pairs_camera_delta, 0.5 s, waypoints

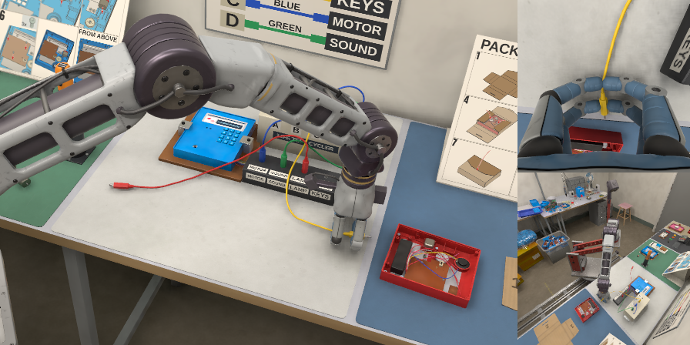R 162 120 1301, -6 74 67, 17 -65 74, 0, tips 19 -7 130, 18 6 130, -18 11 130, -18 -12 130. Base. Camera 945, 6 -74 -67

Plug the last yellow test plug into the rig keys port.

position x=-1 y=-27 z=-11 rotation rx=+8.4 ry=+4.2 rz=+10.8 thumb thumb_x=+0 thumb_y=+6 thumb_z=-3 index index_x=+0 index_y=-9 index_z=-5 middle middle_x=+0 middle_y=-7 middle_z=-3 ring ring_x=+0 ring_y=+7 ring_z=-3 | base forward=+0 left=+0 turn_left=+0.0
